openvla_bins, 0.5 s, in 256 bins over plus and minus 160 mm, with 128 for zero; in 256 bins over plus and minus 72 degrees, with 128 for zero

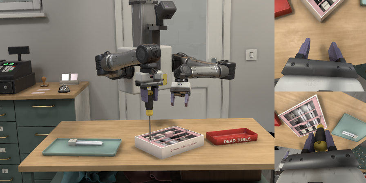R 48 25 1268, 3 98 20, -91 11 -40, 31. L 206 54 1594, -16 87 -46, -96 -3 28, 56. Base. Camera 496, -3 -98 -19

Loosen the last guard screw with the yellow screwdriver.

126 128 128 125 32 108 58 128 128 128 128 128 128 153 128 128 128
